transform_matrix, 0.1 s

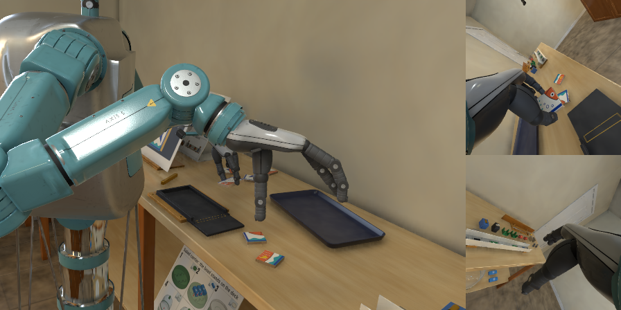R 411 -479 333, 36 -22 -91, 89 -21 40, 96, tips 15 -12 123, 21 106 124, 4 106 125. L 379 110 146, 24 -9 -97, -47 86 -20, 32, tips 15 -15 124, 15 -80 125, 6 -45 62. Base. Camera 245 -1034 572, 11 95 -29, 99 -10 7
right matrix: 0.281 0.890 0.359 0.411 0.952 -0.211 -0.223 -0.479 -0.123 0.404 -0.906 0.333; gripper: 0.096; thumb: 0.015 -0.012 0.123; index: 0.021 0.106 0.124; middle: 0.004 0.106 0.125
left matrix: -0.847 -0.475 0.239 0.379 -0.507 0.857 -0.092 0.110 -0.162 -0.199 -0.967 0.146; gripper: 0.032; thumb: 0.015 -0.015 0.124; index: 0.015 -0.080 0.125; middle: 0.006 -0.045 0.062
base: 0.000 0.000 0.000

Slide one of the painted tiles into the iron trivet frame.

left matrix: -0.863 -0.497 0.087 0.379 -0.501 0.865 -0.035 0.110 -0.058 -0.074 -0.996 0.098; gripper: 0.017; thumb: 0.016 -0.029 0.122; index: 0.016 -0.066 0.123
